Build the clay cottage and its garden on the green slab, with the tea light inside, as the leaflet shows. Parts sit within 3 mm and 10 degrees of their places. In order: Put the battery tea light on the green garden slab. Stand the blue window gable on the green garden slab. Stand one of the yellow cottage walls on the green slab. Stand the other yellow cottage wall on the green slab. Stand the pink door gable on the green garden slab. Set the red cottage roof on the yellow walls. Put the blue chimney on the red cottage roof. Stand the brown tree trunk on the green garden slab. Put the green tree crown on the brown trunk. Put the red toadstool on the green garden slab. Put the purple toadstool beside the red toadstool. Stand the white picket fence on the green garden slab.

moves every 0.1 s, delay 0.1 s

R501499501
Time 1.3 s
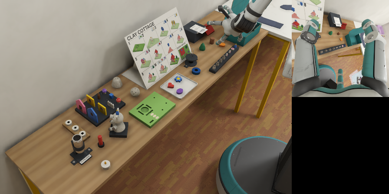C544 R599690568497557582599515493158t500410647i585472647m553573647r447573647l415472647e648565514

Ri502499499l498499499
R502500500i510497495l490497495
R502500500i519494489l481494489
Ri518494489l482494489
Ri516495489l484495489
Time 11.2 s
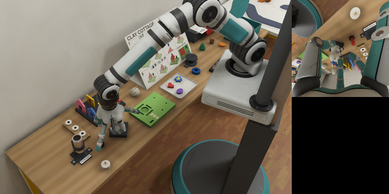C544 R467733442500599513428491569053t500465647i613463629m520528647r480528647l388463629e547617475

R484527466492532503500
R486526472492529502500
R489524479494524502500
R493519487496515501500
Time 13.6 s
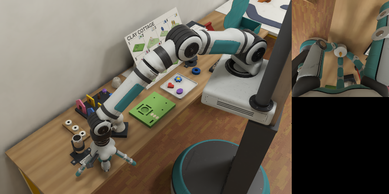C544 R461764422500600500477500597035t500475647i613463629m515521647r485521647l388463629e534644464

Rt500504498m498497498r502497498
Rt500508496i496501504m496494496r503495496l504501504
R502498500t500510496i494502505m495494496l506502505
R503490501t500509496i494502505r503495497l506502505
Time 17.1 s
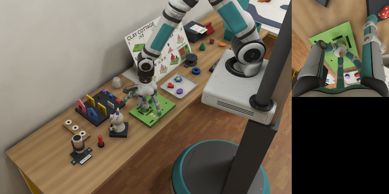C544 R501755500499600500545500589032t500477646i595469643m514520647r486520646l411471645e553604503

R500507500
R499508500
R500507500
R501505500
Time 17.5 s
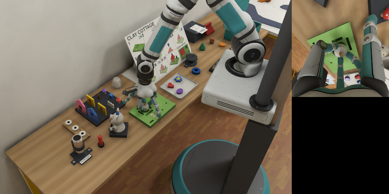C544 R500758500500600500545500589032t500477646i595469643m514520647r486520646l411471645e551606502

hold
R501501501
R501502501
R501502500
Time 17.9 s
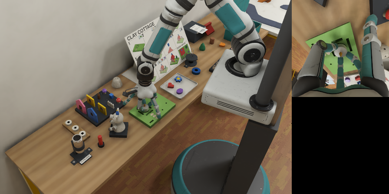C544 R500759500500600500545500589032t500477646i595469643m514520647r486520646l411471645e550607502

R501503500
R501504500
R501504501t500510495m494490495r505493496
R501503501
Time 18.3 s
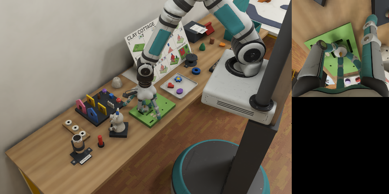C544 R500761500500600500545500589032t500477646i595469643m514520647r486520646l411471645e548608502

R502502500
R502501500
hold
hold
Rt500505498i503499498m497495498r503497499
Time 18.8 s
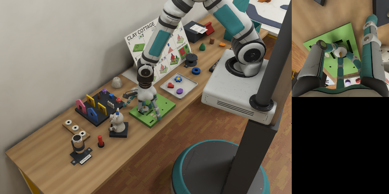C544 R500762500499600500545500589032t500476646i595469643m515520647r486520646l411471645e548609502

R501499500t500501500i501500500m500500501r501500500
Rt500499500m500501500r500501500
Rm500501500r499501500
Rt500499499m501501499
R501499501t500499500r499501500l498500499
Rt500495500i504498497m503504500r497504500l494498497
Rt500491500i510497493m505506500r495507500l487496492
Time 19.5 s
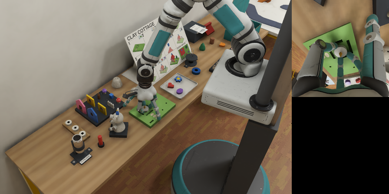C544 R500762500500600500545500589036t500474646i595469643m516522647r485521646l411471645e548609502

Ri512496491r496506500l487496492
Ri512496490l487496491
R501497500t500502500i510497491m498498500r501498500l487496490
R500489500t500507500m495494500r504494500
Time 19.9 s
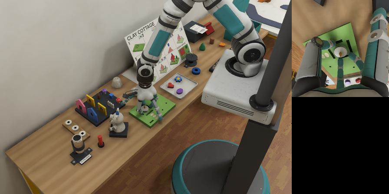C544 R500762500499600500545500589052t500466646i606466635m520527647r481527646l397467637e548609502

R497479500500501500500t500510500m493491500r506491500
R489467500500502500500t500511500m493490500r507490500
R479460499500503500500t500501499m499498499r501498499
R470460498500505500500t500505498i498500502m497496498r503496498l502500501
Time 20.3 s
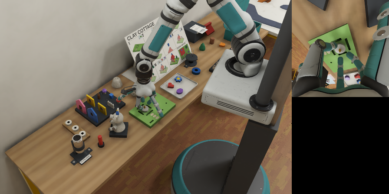C544 R498753499499600500546500589033t500475646i612464629m514520647r486520647l388464630e553605503

R464463497500506500500t500502501i500499500m498498500r501498500l499500499
R461465496500506500500t500502501m498497501r502497501
R461466494500507499500t500502501i501500499
R460468492500508500500t500503499m499498499r501498499l500499500
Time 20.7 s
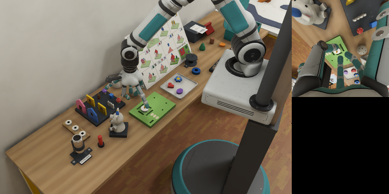C544 R482737498499600500553500585026t500478646i612463629m512517647r488517646l388464630e555603502

R458472491500509500500t500507497i496502503m496495497r503495497l503501503
R456482488499507500500t500501500i501500500m499500500r500499500l500499500
R453493486499505501500t500501499i500500501m498498499r502498499l500500501
R454505484500503501500t500503498i498501502m498496498r503497498l504501504
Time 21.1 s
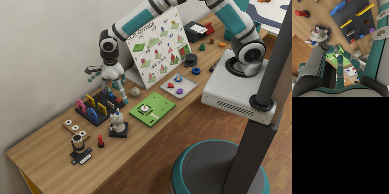C544 R463725493500600500563500578017t500483645i611464631m510513645r490513645l389464630e549608500

R458515484t500499501i500500499m501501501r499501501l499500499
R465522486l499500499
R473524489i502499498r498503502
R485521494i505498496l497499497
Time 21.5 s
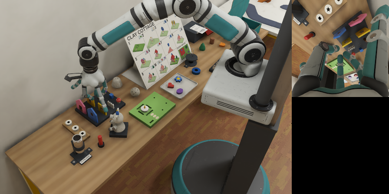C544 R443731486501600500565499576018t500482646i608465633m510513646r490514646l390464632e535624497

R496516498m501501500
R501507500i504499496
hold
hold
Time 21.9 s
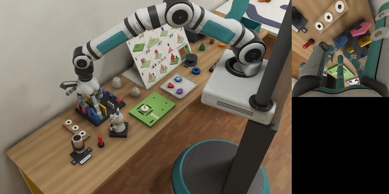C544 R439739484500600500565500576021t500481646i612464630m511515646r489515646l389464631e530630496

hold
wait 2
R501507501
R501514500500501500500
R502519500
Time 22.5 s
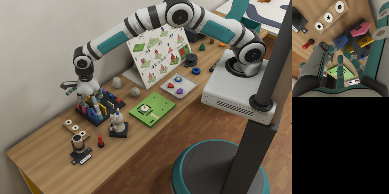C544 R439740484500600500565500576021t500481646i612464629m511515646r489515646l389464631e530631496

R502519500500500500500t500501500m499499500r501499500
R502518501t500504500m497496500r503496500
R501514501
R501508500t500504500m497496500r503496500
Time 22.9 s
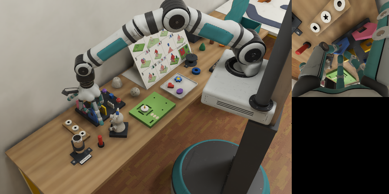C544 R439749484500600500566500575019t500482646i612464629m510514647r490514647l389464631e527635495

Rt500504500m497496500r503496500
Rt500504500m497496500r503496500
Rt500504500m497496500r503496500
Rt500505500m496495499r504495499
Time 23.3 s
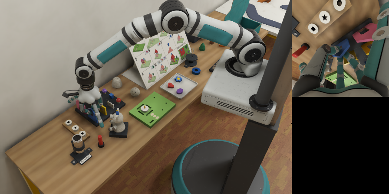C544 R439751484500600500566500575008t500487646i612464629m507510647r493510647l389464631e527637495

Rt500501500m497497500r501498499
R501498501t500505497i499500501m496496497r504496497l499500499
R501492501t500509494i495501504m494493494r506493494l502501502
R502483501t500512492i494502505m493492492r507491493l506502505
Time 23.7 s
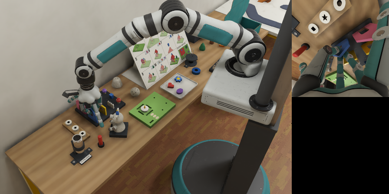C544 R439751484500600500566500575006t500488647i612464629m507508648r493508648l389464631e527637495

R503471501500499500500t500511493i494502505l507502506
R505463503500497500500t500511494i494502505m493491494r507491494l507502506
R508456507500493500500i494502505l506502505
R513455511500488500500i494502504
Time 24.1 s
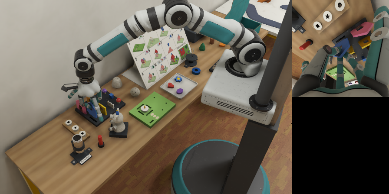C544 R440740484500600500564500577004t500490646i606466635m506508647r494508647l396466637e530630496

R522460516500481500500i494502504
R529468520500475500500i494502504
R536478521500471500500i493502504
R541489521500470499500i493502504
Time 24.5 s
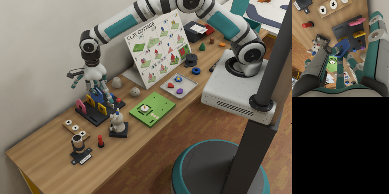C544 R448723491500600500540500592004t500489646i599468640m506508647r494508647l401468640e541616500

R545497519500470499500i494502503
R546503517501470500500i495502503
R547508515501470500500
R546511513500470499500
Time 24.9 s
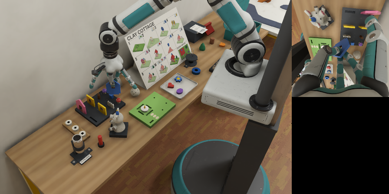C544 R467721500500600500495500600004t500489646i592470644m506508647r494508647l401468641e554604503

R544516512500470499500
R541521509500470500500
R533528504500471500500
R525532500500474500500
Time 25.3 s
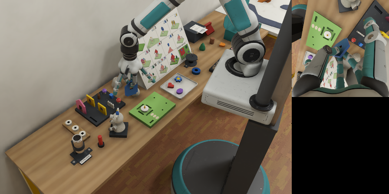C544 R486729505500600500450500587004t500489646i590471645m506508647r494508647l401468641e563598505

R516532498500480499500
R510526498500486500500
R506520499500493500500
R503513500
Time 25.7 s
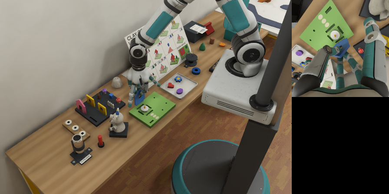C544 R494743505500600500426501567004t500489646i590471645m506508647r494508647l401468641e558601505

R501506501
hold
hold
hold
hold
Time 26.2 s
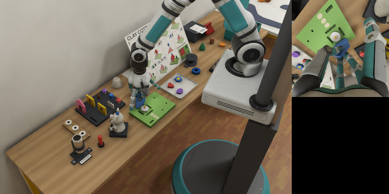C544 R494747505501600500425501566004t500489646i590471645m506508647r494508647l401468641e556603505

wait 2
R501500501
R501502501500499500500
R501502501
R501502501
R501502501
